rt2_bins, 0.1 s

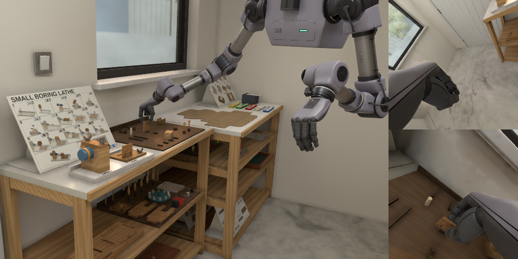R 337 -675 66, 0 0 -100, 50 -87 0, 17, tips 15 31 124, 22 63 125, 5 63 125, -11 40 66, -27 38 59. L 345 322 213, -3 16 -99, -100 5 4, 0, tips 14 -41 123, 21 -51 125, 5 -50 125, -11 -51 122, -29 -52 109. Base. Camera 1154 927 493, -55 -79 -25, -83 56 4

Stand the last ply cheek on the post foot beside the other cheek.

0 128 128 128 128 128 128 231 128 129 128 128 127 128 128 126 128 128 128 128 128 128 128 128 128 128 128 128 128 254 128 128 128 128 128 128 128 128 128 128 128 128 128 128 128 128 128 128
